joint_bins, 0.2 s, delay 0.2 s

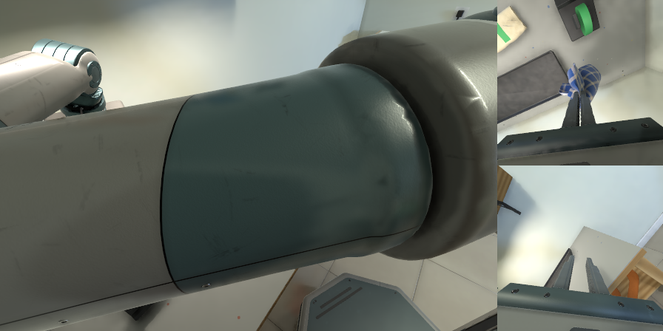R joints -25 53 -29 136 -47 -27 -38, 431 -219 903, 88 40 -24, -2 -47 -88, 29. L joints 88 82 -93 109 72 -74 38, 551 573 1012, 29 15 -95, -16 98 10, 4. Torso joints 775. Base. Camera 22 454 1378, 67 -31 -67, -46 -89 -5

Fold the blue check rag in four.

128 128 128 128 128 128 128 58 129 129 132 149 124 120 138 13 128 128 128 128
